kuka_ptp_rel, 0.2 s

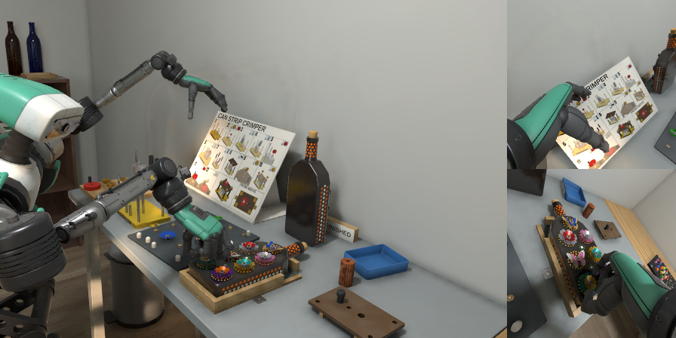R joints 147 69 -111 123 70 -89 84, 547 -285 64, 0 0 -100, 85 -53 0, 20, tips 16 22 107, 17 71 108, 6 43 72, -10 41 64, -21 40 58. L joints 141 55 -81 80 92 -74 35, 666 265 296, 20 -31 -93, -98 -4 -19, 96, tips 15 12 123, 21 -106 124, 4 -106 125, -13 -107 122, -28 -104 102. Torso joints 77. Base. Camera 354 -1146 555, 31 90 -30, 95 -31 4

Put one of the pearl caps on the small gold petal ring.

R: GRIP(20.1)
R: SET_ring({ring_x 0.0, ring_y -1.0, ring_z 1.1})
R: SET_little({little_x -0.2, little_y -1.1, little_z 0.6})
